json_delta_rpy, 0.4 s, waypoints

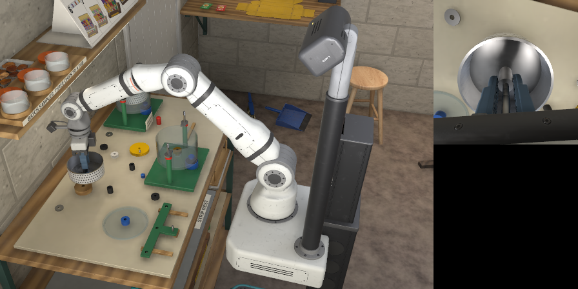R 692 43 127, 1 0 -100, 35 -94 1, 19. Base. Camera -57 1167 1166, 20 -77 -60, -96 -26 1

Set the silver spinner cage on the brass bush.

{"arm": {"position": {"x": -115.6, "y": -83.9, "z": 67.9}, "rotation": {"roll": 0.2, "pitch": 0.1, "yaw": 1.4}, "grip": 0.08}}
